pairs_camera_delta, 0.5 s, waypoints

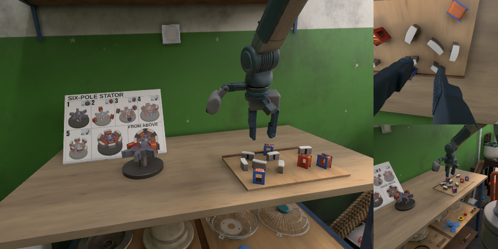R 226 34 649, 14 85 52, -98 5 17, 39. Base. Camera 344, -5 -96 -27

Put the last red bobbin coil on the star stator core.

position x=+98 y=+8 z=-14 rotation rx=+5.4 ry=+33.3 rz=+9.8 | base forward=+0 left=+0 turn_left=+0.0
